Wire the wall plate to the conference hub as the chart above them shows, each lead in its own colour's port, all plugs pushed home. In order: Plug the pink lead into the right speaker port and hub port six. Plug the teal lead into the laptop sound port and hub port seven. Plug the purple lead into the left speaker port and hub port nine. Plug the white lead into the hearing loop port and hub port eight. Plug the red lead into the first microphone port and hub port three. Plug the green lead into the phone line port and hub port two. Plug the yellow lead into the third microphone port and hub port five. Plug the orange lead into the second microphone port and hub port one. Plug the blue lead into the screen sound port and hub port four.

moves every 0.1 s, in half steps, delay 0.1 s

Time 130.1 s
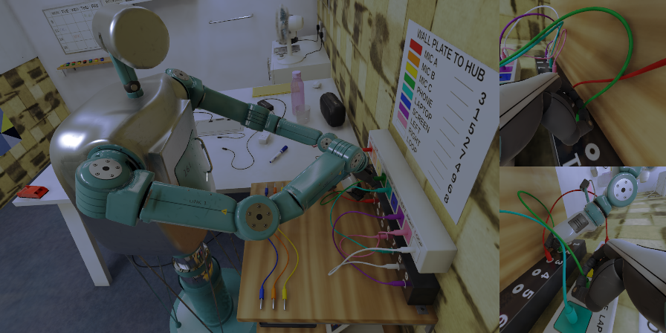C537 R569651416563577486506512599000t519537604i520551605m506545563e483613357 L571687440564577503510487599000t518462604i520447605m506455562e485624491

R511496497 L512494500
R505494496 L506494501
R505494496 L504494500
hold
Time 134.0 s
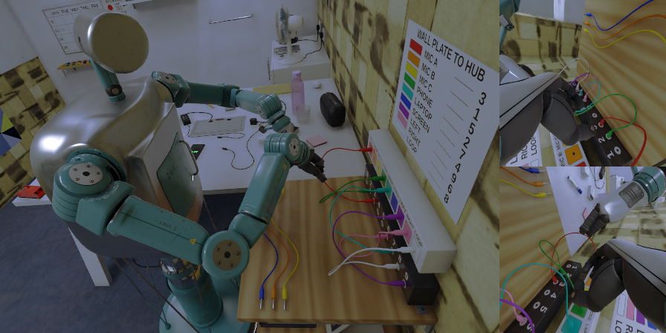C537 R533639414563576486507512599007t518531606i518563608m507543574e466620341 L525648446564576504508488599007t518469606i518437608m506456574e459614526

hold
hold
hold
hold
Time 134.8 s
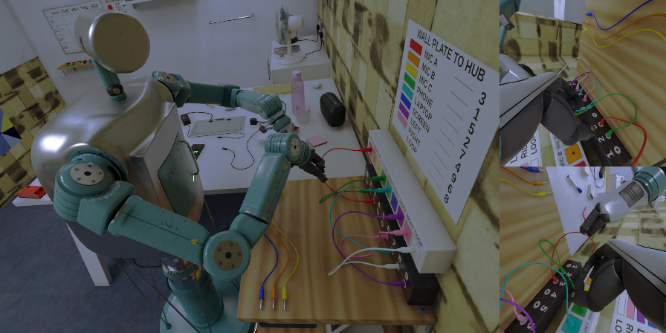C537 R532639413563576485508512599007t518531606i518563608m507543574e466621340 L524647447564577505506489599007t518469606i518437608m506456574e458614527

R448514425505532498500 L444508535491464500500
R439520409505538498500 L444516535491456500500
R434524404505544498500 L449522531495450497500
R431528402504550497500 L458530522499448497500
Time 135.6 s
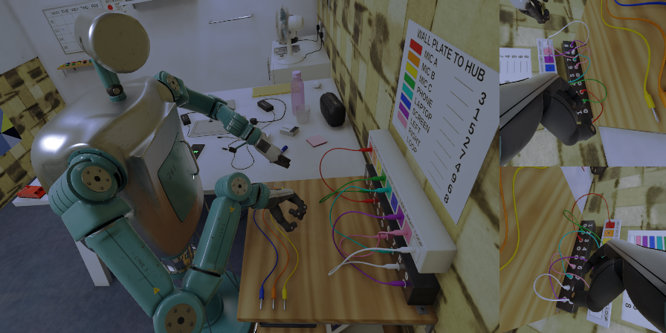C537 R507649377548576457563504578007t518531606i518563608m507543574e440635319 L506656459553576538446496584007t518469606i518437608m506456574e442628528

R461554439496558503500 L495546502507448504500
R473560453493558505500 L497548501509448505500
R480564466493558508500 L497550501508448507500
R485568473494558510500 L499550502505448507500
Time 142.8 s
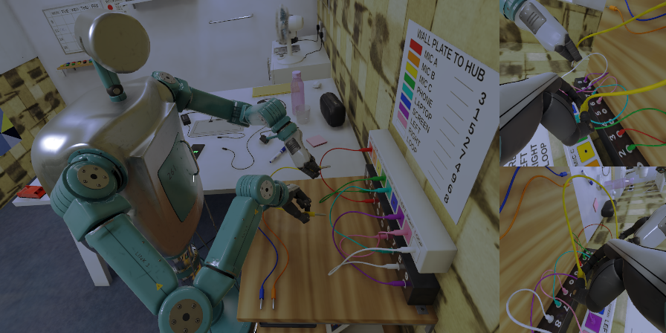C537 R517648388561576480517512598002t518535606i518558608m507545562e448626316 L530640422564576510498488599002t518465606i518442608m507455563e471623500

R505500507500490500500 L507502492500512500500
hold
L500500500
hold
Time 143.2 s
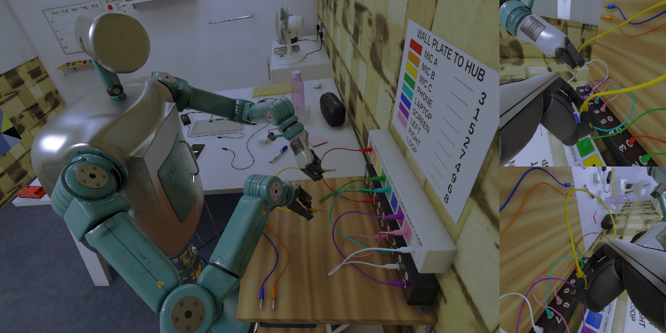C537 R519648390563576486507512599002t518535606i518558608m507545562e450624316 L532640419565576503509488599002t518465606i518442608m507455563e473621500

hold
hold
R500502500
R498502499
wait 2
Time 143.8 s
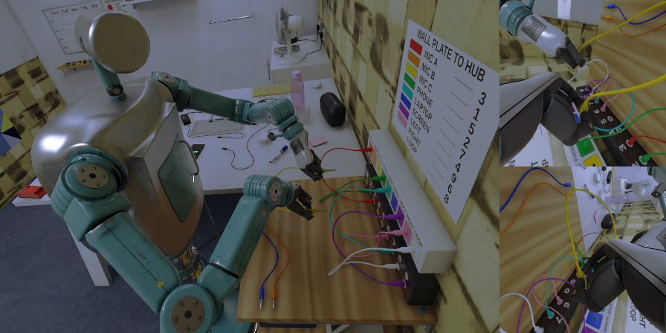C537 R519649390563576486507512599002t518535606i518558608m507545562e450624316 L532639419565576504509488599002t518465606i518442608m507455563e473621500

hold
B504504500
Lt501492497i502509495 B512514500
B521525499
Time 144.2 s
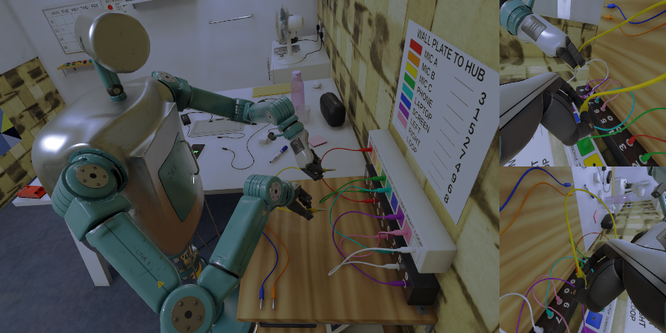C537 R519648390563576486507512599002t518535606i518558608m507545562e450625316 L532639420565576504509487599002t518465606i518442608m507455563e473621500

B527532499
B527531499
R500500500 B519523499
B508510499
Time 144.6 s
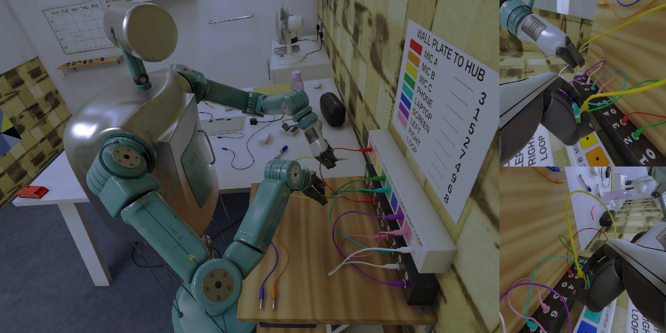C537 R532649403563577486507512599002t518535606i518558608m507545562e461625327 L545640433564576503509488599002t518465606i519442608m507455563e485621511

hold
hold
hold
hold
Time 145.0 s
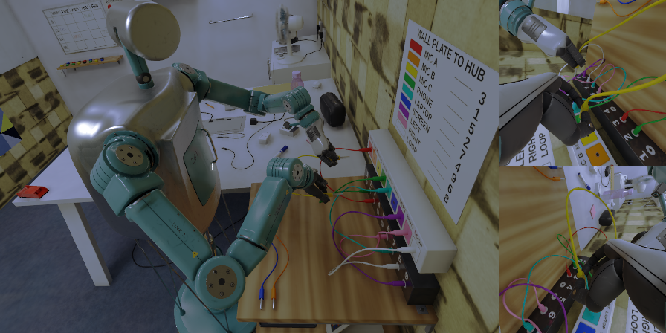C537 R532648403563576486508512599002t518535606i518558608m507545562e464625330 L545639433565576503510488599002t518465606i519442608m507455563e487621514

hold
hold
R510514499 L506504497
R522532501 L514508496
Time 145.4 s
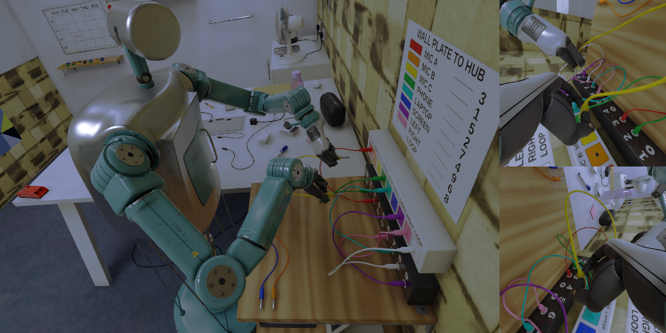C537 R533649403563576486508512599002t518535606i518558608m507545562e463625330 L546640433565576503509488599002t518465606i519442608m507455563e487621513

R537552503 L522512494
R547564501 L528514490
R552572501 L536520488
R556574502 L541524488
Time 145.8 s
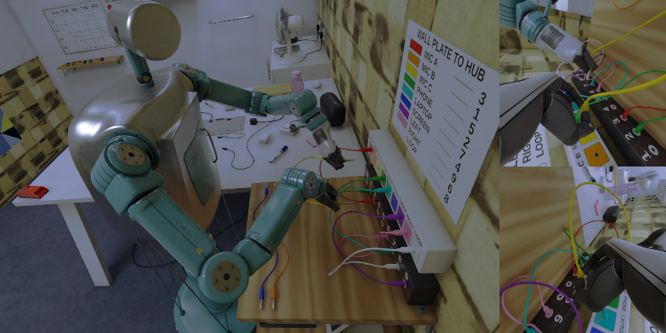C537 R541661403563577486508512599002t518535606i518558608m507545562e464627333 L551642431565576503509488599002t518465606i519442608m507455563e488621511

R558574503 L544524488
R558574503 L543520489
R556570502 L537518491
R555562501 L532516492
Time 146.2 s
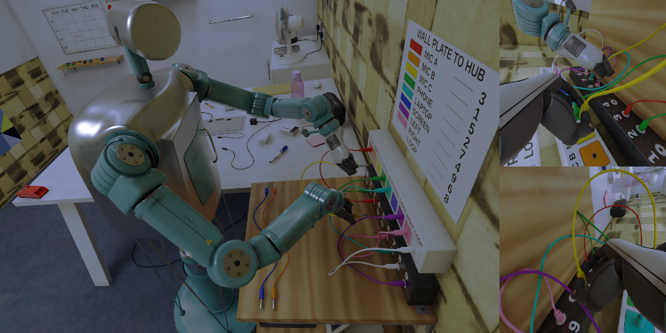C537 R554677404563577486508512599002t518535606i518558608m507545562e468629341 L560647429564576503509488599002t518465606i519442608m507455563e490620506

R547544498 L524512497
R535526499 L516506500
R519512499 L507502499
hold
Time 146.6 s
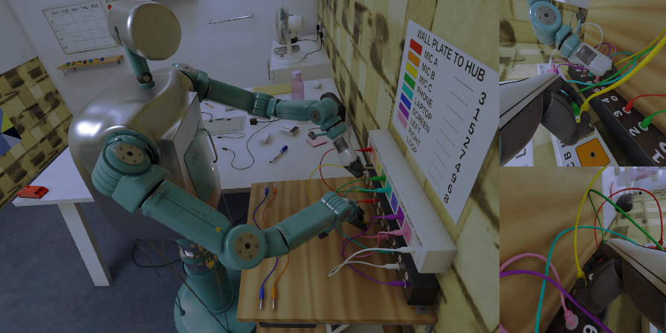C537 R562685404563577486508512599002t518535606i518558608m507545562e473628350 L565650428564576503510488599002t518465606i519442608m507455563e491619502

hold
L500500500
R500502500t501511494i502490494m500500501 Lt501490495i502511493
R503502499500498500500t502517491i503485491 L504502500t501484492i503515490
R506502501502496501500t502518489i504483489 L509504500499502502500t501483490i503517488
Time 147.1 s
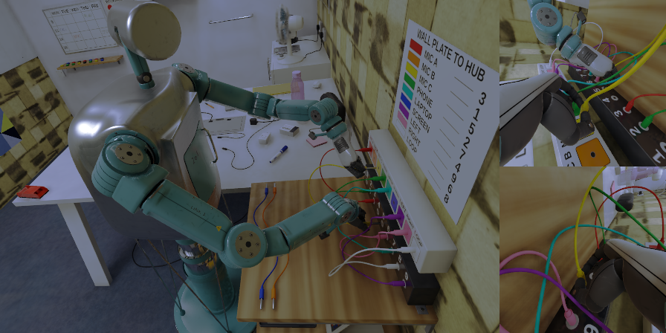C537 R563685403563576486508512599002t518535606i518558608m507545563e473628351 L565650428565576503509488599002t518465606i519442608m507455563e492619502

R506502501 L509504500t501482490
R504502500t502518489
R504500500m500500499 L503500499t502482490
L504498497
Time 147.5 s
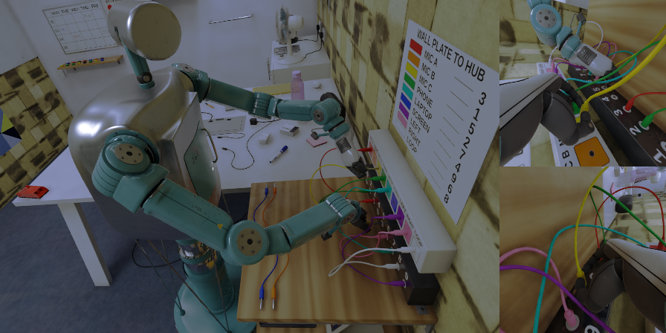C537 R564686404563577487506512599002t518535606i518558608m507545563e474627352 L566650428564577502510488599002t518465607i519442608m507455563e492619501

R504500500 L504500497
R505500498 L504500500
R505498498 L504500500
R507500499 L507500499
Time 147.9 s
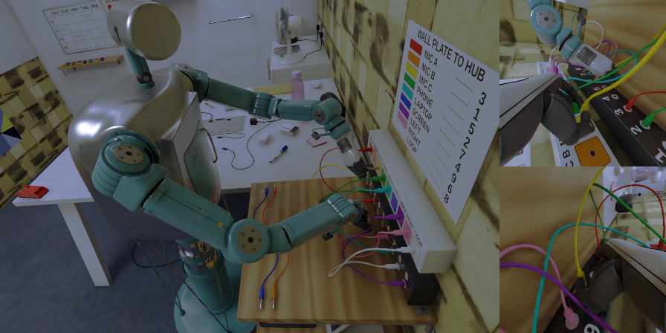C537 R565686403563577487506512599002t518535606i518558608m507545562e475627353 L567650428564577502510488599002t518465607i519442608m507455563e492619501

R507500499 L510500499
R507500499 L510500499
R507500499
L504500500
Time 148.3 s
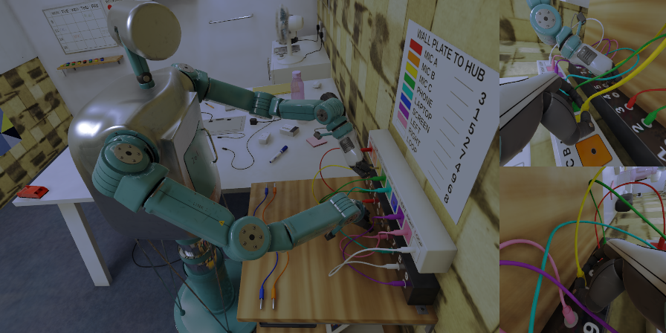C537 R566686403563577487506512599002t518535606i518558608m507545562e476626354 L569650428564577503510488599002t519465607i519442608m507455563e493618499

hold
R503500499
hold
hold
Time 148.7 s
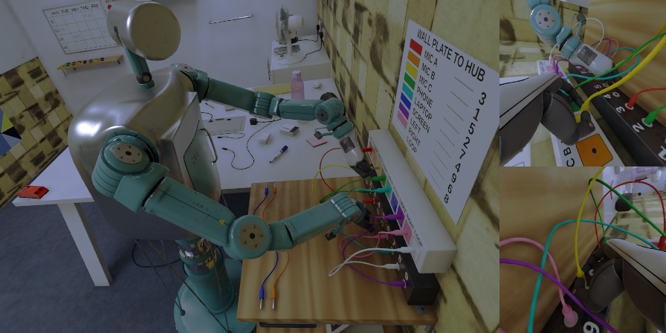C537 R567686403563577487506512599002t518535606i518558608m507545562e476626355 L569650428564577502510488599002t519465607i519442608m507455563e493618499

R502498501500500504500t502521487i504480487 L503500499500500504500t502480488i504520486
R504496500500500509500t502523485i505479485 L503498499501500507500t502478486i504521484
Ri505478484 L505496498501498507500t502477485i505522484
R504498500500500504500t503524484 L505498498502498505500
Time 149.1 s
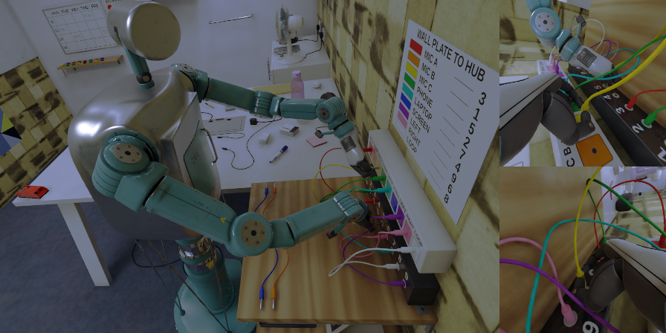C537 R567685403560579487505512599002t519535607i519558608m507545562e477625356 L569650428562579503511488599002t519465607i519442608m507455563e494617498

R507498499 L507498499
hold
R507498499 L509500500
R510498499 L511500501
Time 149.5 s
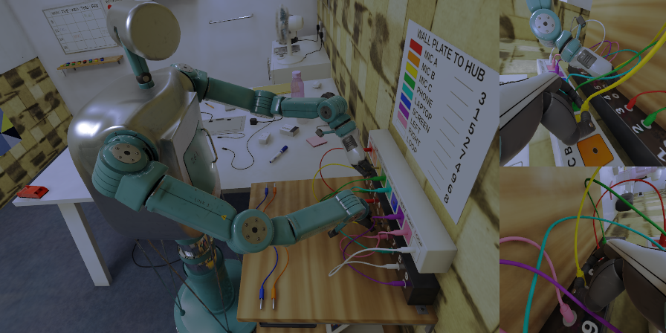C537 R567685403559580487505512599002t519535607i519558608m507545562e478624357 L569649428560580503510488599002t519465607i518442608m507455563e494616497

R512500500 L512500502
R512500500 L513500501
R512498500 L513500501
R513498498 L513498501
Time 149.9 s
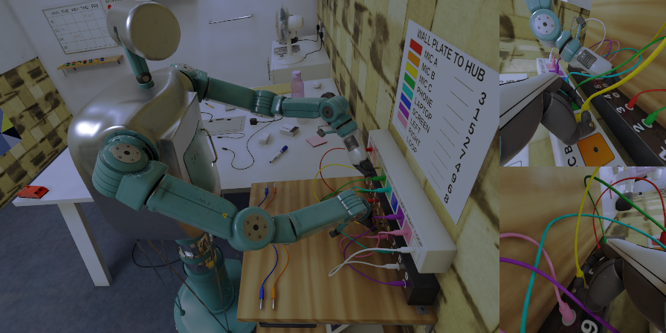C537 R568685403559580487505512599002t520535607i519558608m507545562e479623358 L571650427560580503510488599002t519465607i518442608m507455563e495615496

hold
hold
hold
R503500499t501522485i504480487m500500501 L504500500t500487493i502512493
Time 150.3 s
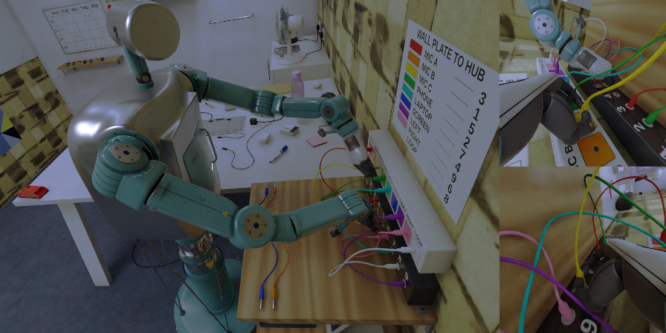C537 R569685403559580487505512599002t520535607i519557608m507545562e479623359 L571649427560580503510488599002t519465607i518442608m507455563e495615496

R500500500t499513492i502489493m500499505 L502500501t499500500i500501500
Rt498502497i500501498m500498510 Lt500501500i500499500
R500500500t498497499i499505500m500499508 L502500501t500502500i500498500
Ri499506500m500501504 Lt500503500i500497500
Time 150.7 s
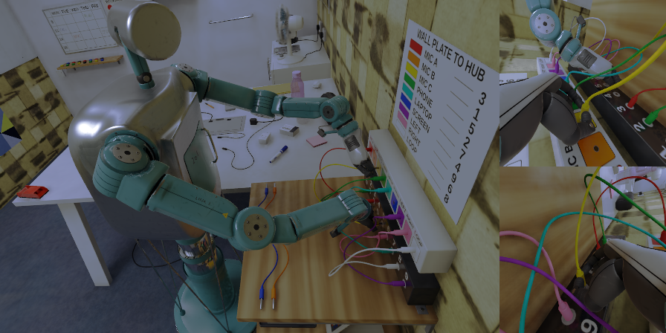C537 R569685403559580487505512599001t519534607i518558607m507543569e479623359 L571649428560580503510488599003t519466607i518441608m507455563e495615496

R497500501t498496501i499505501m500500502 L497502501t500503501
R491504500499500497500t499498500i500502500m500500502 L490504501499500497500t500502500i499497500m500500501
R482508499499500493500t499503500i500497500m500499503 L480506503498500495500t499496499i500503500m500501511
R478508499499502493500t500505500i500495500 L477506503499500493500t499494499i501505500
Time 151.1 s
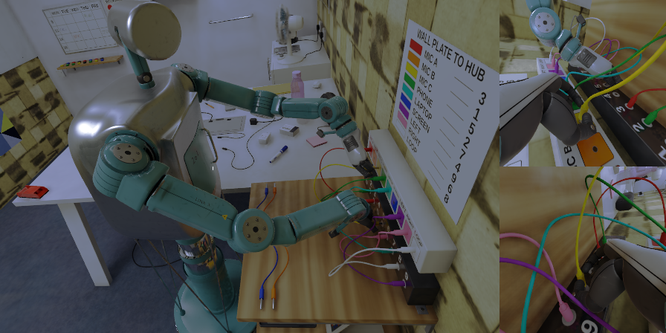C537 R568685403560579487506512599007t517531606i518563608m507544573e478624358 L570650428561579503510488599007t519469608i518438608m507455564e494616497

R479506500499502493500 L480506503501500494500i501505500
R488502500i501495500 L488504500i500505500
R496502500i500495500 Lt500501498i500502498
Rt500501500i500495500 Lt500495495i501507495m500500498
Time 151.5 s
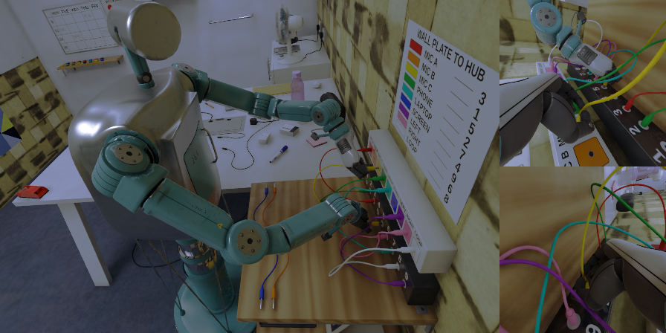C537 R564686403563576486507512599000t517536607i518558608m507543574e474627353 L567651428564577503509488599000t518464607i519444608m507456574e492619501

Rt500502500i500495500 Lt501492494i502509494m500500497
Rt500503500i500499500 Lt500494497i501506497m500500497
Rt501503497i501495497m500500499 Lt501495498i501506498m500500497
R503500499t501509494i502490494m500500497 L502500501t501495498m500500497
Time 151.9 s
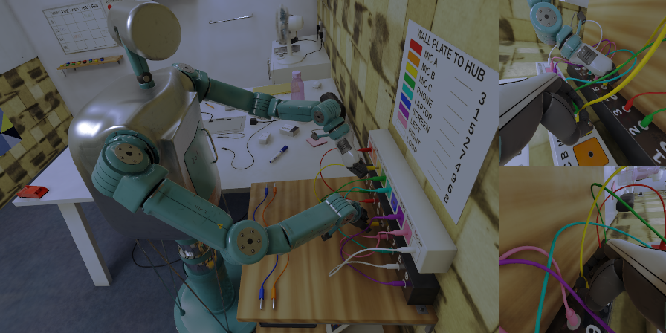C537 R564686403563576486507512599000t517537607i519554609m507543574e474627353 L567651428564577503509488599000t518462604i519446606m507456571e492619501

R507500499t502513492i503486491 L504500500t501494498m500500497
R509500500m500500497 L509498500i501506497m500500497
R513498501t502513492i503487492m500500497 L514498499t501492496i502508496m500500497
R515498502t502515491i503486491m500500497 L515500497499498497500t501490495i502509495m500500497
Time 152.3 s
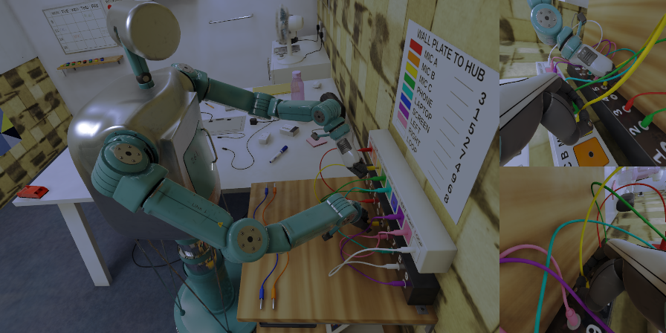C537 R565687403563576486507512599000t518538605i519552607m507543571e475627354 L567651428564577503510488599000t518463605i519447607m507456567e492619500

R515498502t502516491i503485491m500500497 L517500498t501488495i501511494m500500497
R515498497m500500497 L517500503t501487494i500512493m500500497
R517498494m500500497 L518498505500500500500t501486493i501513492m500499498
R517498498m500500497 L520498502t501485492i501514491
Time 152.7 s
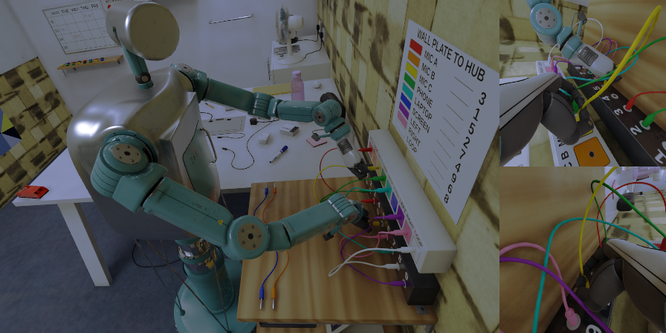C537 R566687403563576486507513599000t518538605i520552606m507543567e476627355 L567651428564577504509488599000t519462604i520447606m507456564e492619499

R515498502 L519500499i502514492
R514498499m500501498 L518498501
R514498496 L519498503
R514498499 L522498501
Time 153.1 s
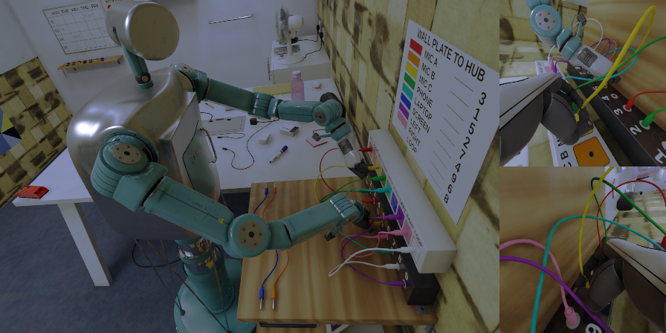C537 R566687403563576486507513599000t518538605i520552606m507544565e476626356 L568651428564577504509488599000t518462603i520447605m507455563e493618499

R515500502m500501499 L523500499
R517500498 L525498500
R519498495 L528498504
R520500497 L530498503
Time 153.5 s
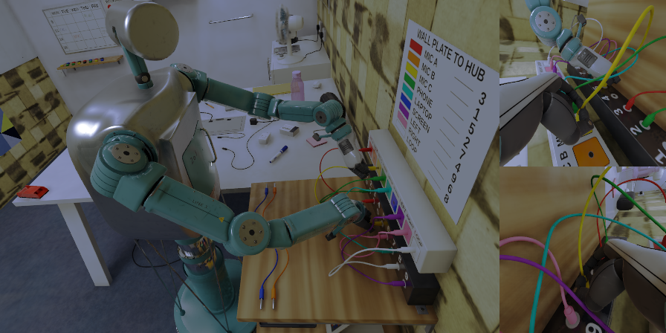C537 R567687403563576486507512599000t518538605i520552606m507545563e477626357 L568651428564577503509488599000t519462603i520447605m507455563e493618499

R521500500 L530498499
R519496499 L523498497
R520496497 L521498500
hold
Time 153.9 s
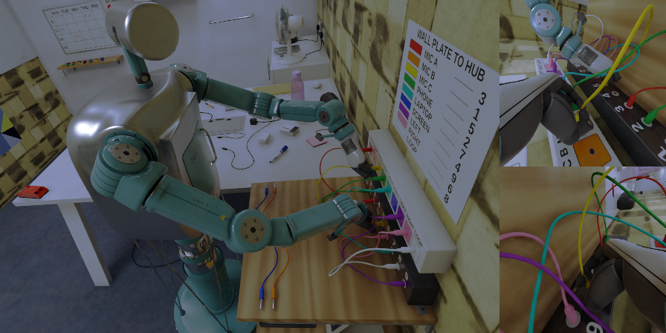C537 R568687403563576486507513599000t519538604i520551605m507545563e477625358 L570651428564577504509488599000t518462604i519447605m507455563e493617497

hold
R512494500 L512496500
R504492500 L506496501
L503496502
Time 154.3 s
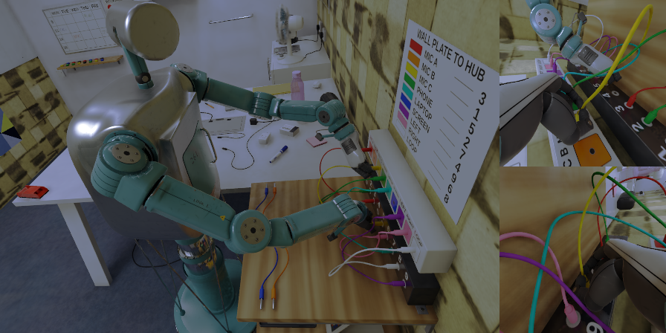C537 R568687403563576486507513599000t519538605i520551605m507545563e477625358 L570651428564577503509488599000t518462604i519447606m507455563e493618497

R507494499 L506496501
R507494499
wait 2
R504494500t501511494i502492495m500499502 L504496500t501490495i502509495m500500502
R503494499t500501499i500503500m499499506 L502496501t500500501i500498499m500501507
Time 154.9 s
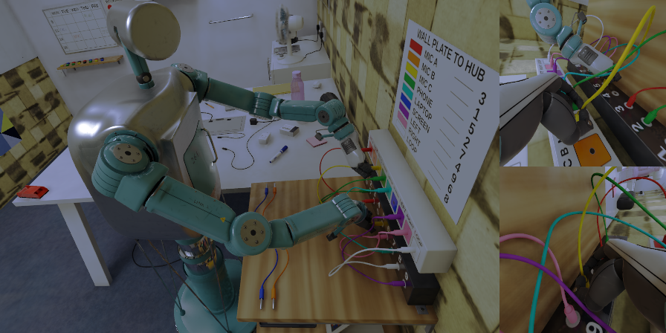C537 R568687403563576486507512599000t519538605i520551606m507545563e477626357 L570651428564577504509488599000t518462604i519447606m507455563e493618498

R503496499t499494501i498510501m499499508 Lt500507503i499491501m499501509
R500494500t499493502i498511501 L502496501t500508504i499490502m499501505
R492484502t499493502i499511501m500500503 L496492500t500508503i499491502m500500502
R476474503t499496501i499504501m500500502 L487486499t499503500i499496501m500500502
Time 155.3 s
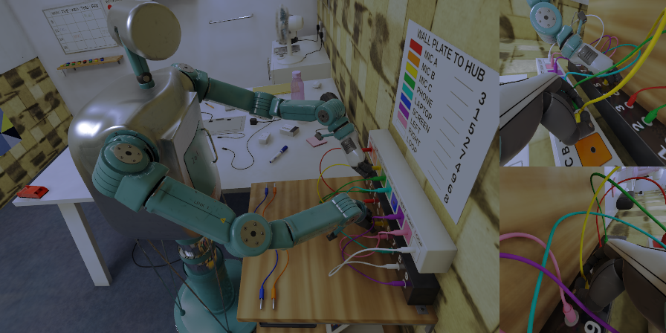C537 R568686403564576486507512599003t518533606i518560607m506544570e477626356 L570651428564576504509488599003t518467607i518440607m506456571e493618498

R460454503t500499500m500500502 L477480501i500499500m500500503
R446440502m500500502 L468474505i500501500m500500503
R436424501t500501499i500499500m500500502 L456472510t500499499
R428416499502500501500m500500502 L448472512
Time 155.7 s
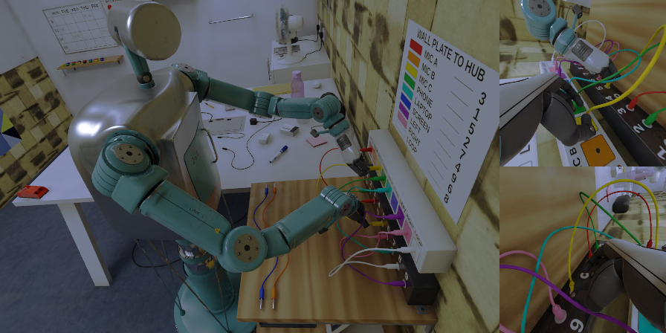C537 R560677404563576486507512599008t518530607i518564608m506544572e472627346 L566647428564576504509488599008t517470607i518436608m506457573e492618502

R424412497e477486439 L441476515
R426414498 L443478516
R432422499 L450484516500500500500
R442434497 L460488514
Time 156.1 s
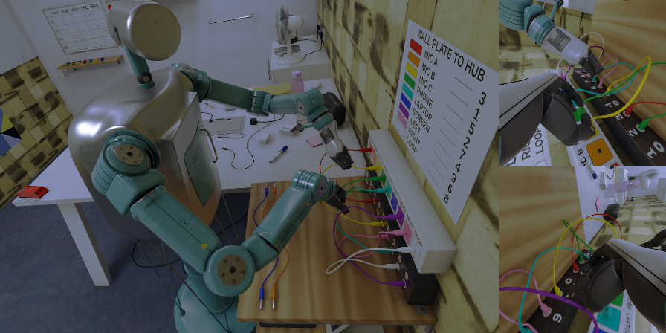C537 R544659404563576487507512599007t518531606i518564608m506543574e467625334 L554641431565576504509488599007t517469606i518437608m506457574e489620509

R457450499 L472492510
R470468500 L481494505
R487484499 L489498503
hold
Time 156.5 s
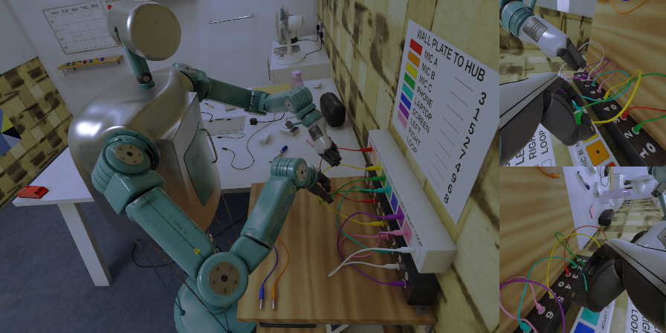C537 R534648403563576487507512599007t518531606i518564608m506543574e465622329 L547639433565576504509488599007t517469606i518437608m506457574e487621514

hold
hold
B497497500
B488490500
